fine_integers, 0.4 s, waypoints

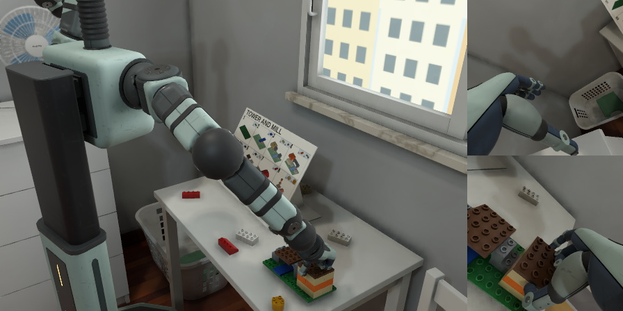R 239 -550 70, 5 17 -98, 96 -28 0, 39, tips 13 5 95, 12 75 95, 6 37 53, -9 36 48. L 276 387 467, 0 0 -100, -100 0 0, 81, tips 13 10 103, 18 -89 104, 3 -90 105, -11 -90 102. Base. Camera -512 -960 792, 67 60 -43, 67 -75 -1
23901,-55029,7018,-24216,-18200,-2114,3891,1253,482,9532,1182,7515,9510,569,3750,5316,-882,3646,4760,27607,38736,46726,22203,-22215,-7,8060,1261,1029,10332,1774,-8902,10426,335,-8951,10525,-1055,-9012,10209,0,0,0

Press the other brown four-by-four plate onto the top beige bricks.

23759,-55059,6558,-24197,-18216,-2496,2363,1288,1941,9347,1367,5888,9293,570,3754,5346,-912,3670,4730,27636,38678,46670,22204,-22213,-17,8060,1261,1029,10332,1774,-8902,10426,335,-8951,10525,-1055,-9012,10209,-3,12,-1
